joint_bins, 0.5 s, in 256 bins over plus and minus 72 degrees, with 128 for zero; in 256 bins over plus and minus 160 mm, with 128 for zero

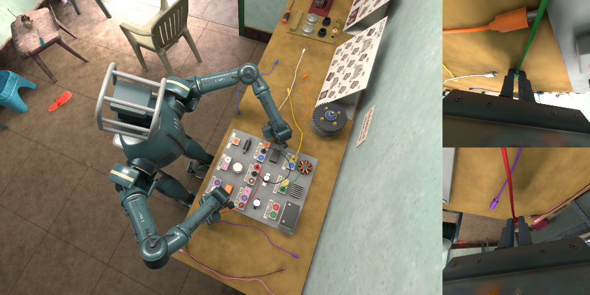R joints 115 35 -122 115 110 -101 25, 335 -235 73, -30 -48 -83, 74 -66 12, 10. L joints 100 35 -122 80 99 -105 -7, 446 323 16, -42 46 -78, -74 -68 0, 10. Torso joints 331. Base. Camera 555 -267 1231, -22 30 -93, 91 39 -9

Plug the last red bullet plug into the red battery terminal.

138 126 142 114 128 133 140 1 128 128 128 128 128 128 128 0 128 128 128 128
